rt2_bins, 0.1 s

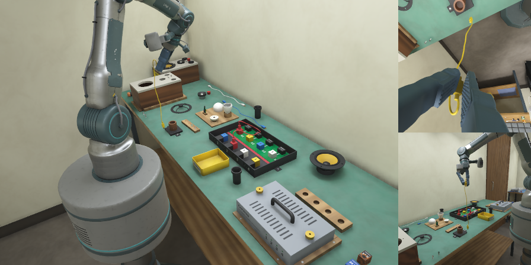R 469 217 362, -26 45 -85, -90 -43 4, 9. Base. Camera -368 -791 784, 62 60 -51, 65 -75 -10

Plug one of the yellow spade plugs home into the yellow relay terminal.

0 124 113 126 128 128 135 254 128 128 128
